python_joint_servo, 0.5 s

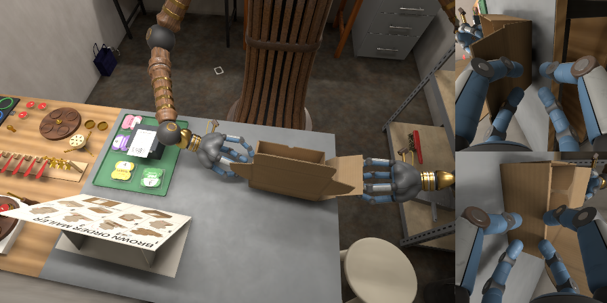R joints 63 40 -89 85 104 -66 -37, 645 -85 68, 2 90 -42, 72 28 63, 43, tips 0 -32 179, 37 1 180, -1 31 178, -32 0 178. L joints 63 61 -102 66 132 -75 -62, 655 289 65, -6 -88 -47, -68 38 -63, 40, tips 0 30 179, 29 0 179, 0 -30 179, -29 0 179. Torso joints 412. Base. Camera 1058 -45 862, -49 -12 -86, -18 98 -4
right.servo_j([1.096, 0.695, -1.556, 1.476, 1.816, -1.157, -0.644])
right.gripper.move(0.043)
right.move_thumb(0.000, -0.032, 0.179)
right.move_index(0.037, 0.001, 0.180)
right.move_middle(-0.001, 0.031, 0.178)
right.move_ring(-0.032, 0.000, 0.178)
left.servo_j([1.104, 1.062, -1.777, 1.154, 2.298, -1.307, -1.074])
left.gripper.move(0.040)
left.move_thumb(0.000, 0.030, 0.179)
left.move_index(0.029, 0.000, 0.179)
left.move_middle(0.000, -0.030, 0.179)
left.move_ring(-0.029, 0.000, 0.179)
torso.move(0.412)
base.move(0.000, 0.000, 0.000)

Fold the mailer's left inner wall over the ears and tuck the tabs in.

right.servo_j([1.092, 0.698, -1.561, 1.475, 1.802, -1.153, -0.651])
right.gripper.move(0.050)
right.move_index(0.010, -0.013, 0.167)
right.move_middle(0.002, 0.038, 0.181)
right.move_ring(-0.032, 0.000, 0.179)
left.servo_j([1.114, 1.069, -1.792, 1.325, 2.269, -1.196, -0.951])
